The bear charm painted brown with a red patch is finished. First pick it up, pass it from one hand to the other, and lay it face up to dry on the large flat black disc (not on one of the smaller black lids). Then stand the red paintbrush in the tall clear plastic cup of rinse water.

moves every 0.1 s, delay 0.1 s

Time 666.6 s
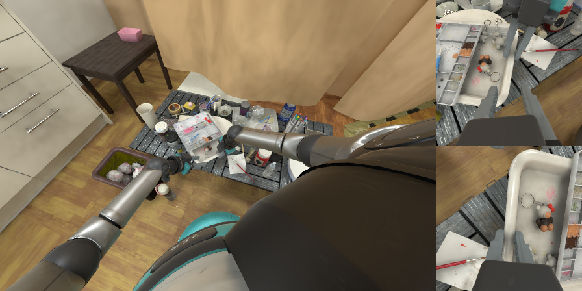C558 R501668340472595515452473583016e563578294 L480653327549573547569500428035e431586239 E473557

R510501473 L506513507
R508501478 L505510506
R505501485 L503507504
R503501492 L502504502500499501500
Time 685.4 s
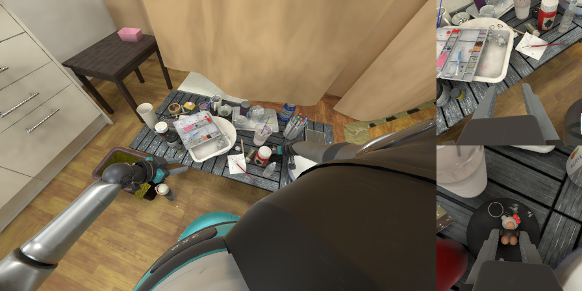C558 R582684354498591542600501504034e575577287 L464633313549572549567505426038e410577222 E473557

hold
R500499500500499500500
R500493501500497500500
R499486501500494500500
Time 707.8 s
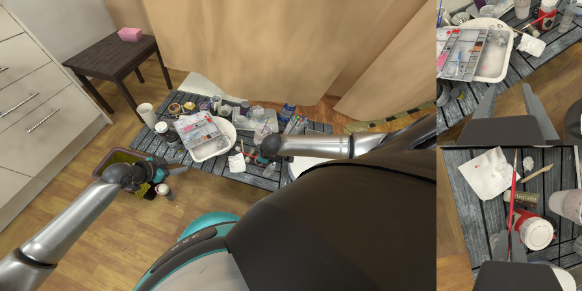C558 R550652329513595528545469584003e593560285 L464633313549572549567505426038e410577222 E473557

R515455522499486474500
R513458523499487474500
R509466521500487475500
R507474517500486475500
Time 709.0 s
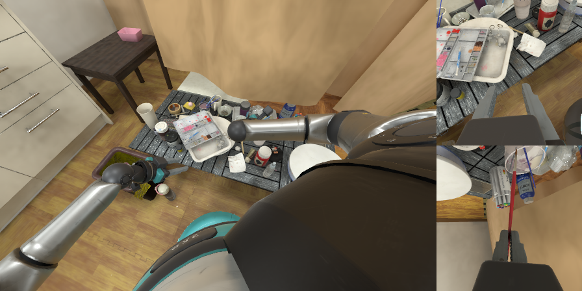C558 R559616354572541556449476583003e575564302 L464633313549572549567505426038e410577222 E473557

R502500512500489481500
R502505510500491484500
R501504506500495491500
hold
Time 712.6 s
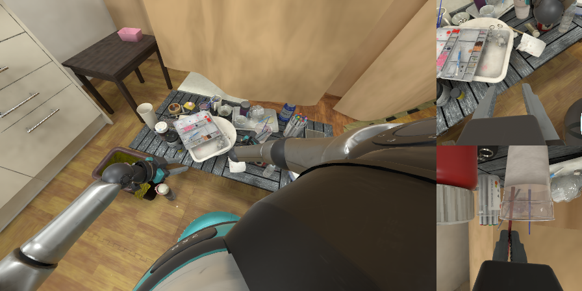C558 R563650365572521566434492574003e545582296 L464632313549572549567505426038e410577222 E473557

hold
hold
hold
hold
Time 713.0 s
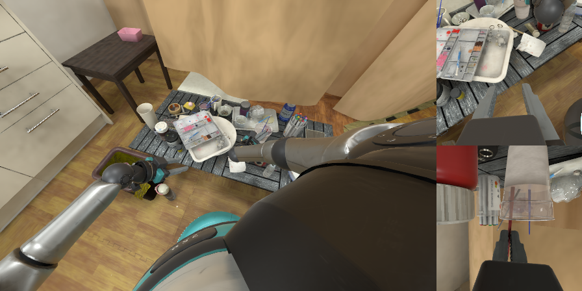C558 R562650365571522566434492574003e546582296 L464633313549572549567505426038e410577222 E473557

hold
R500500500500500500517
hold
hold
hold
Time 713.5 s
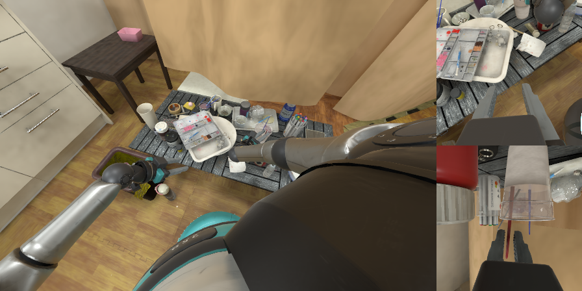C558 R562650365571522566434492574018e546582296 L464632313549572549567505426038e410577222 E473557

R497499498
R491496491
R486493486
R484492484
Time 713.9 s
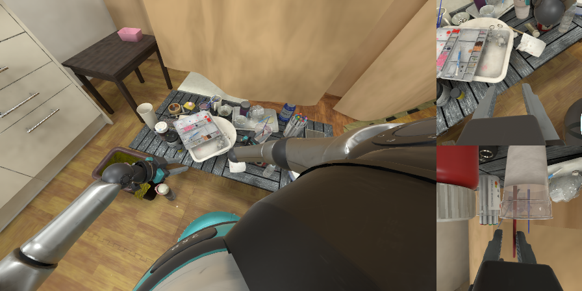C558 R561649364571522566433492574020e547582296 L464633313549572549567505426038e410577222 E473557

R483488483500500500514
R485480479
R486473475500500499526
R488469473
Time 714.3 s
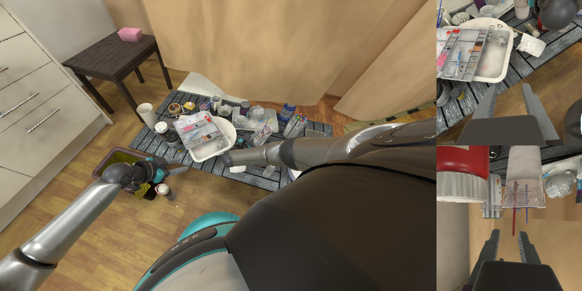C558 R553642354571522567433492574037e555581296 L464633313549572549567505426038e410577222 E473557

R490472476
R495484487
hold
hold
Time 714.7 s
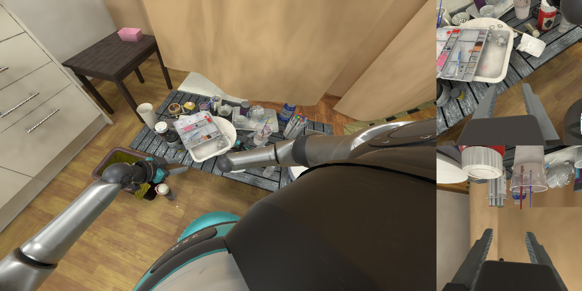C558 R549633347571522567433492574050e559579296 L464633313549572549567505426038e410577222 E473557

hold
R500500500
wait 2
R499500500
hold
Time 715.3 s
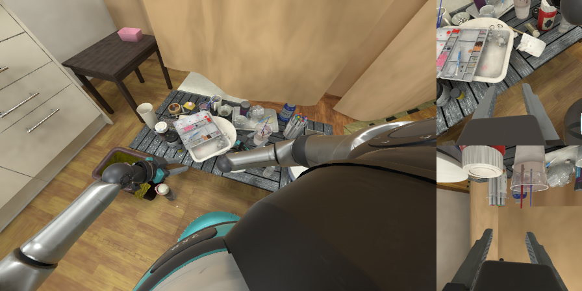C558 R549633347571522567433492574050e559579296 L464633313549572549567505426038e410577222 E473557

hold
hold
hold
hold
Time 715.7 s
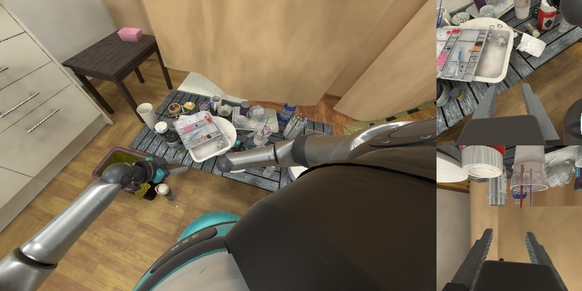C558 R549633347571521567433492574050e559579296 L464633313549572549567505426038e410577222 E473557

hold
hold
hold
hold
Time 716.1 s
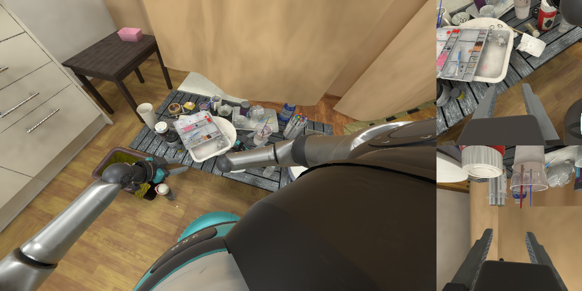C558 R549633347571522567433492574050e559579296 L464633313549572549567505426038e410577222 E473557

done
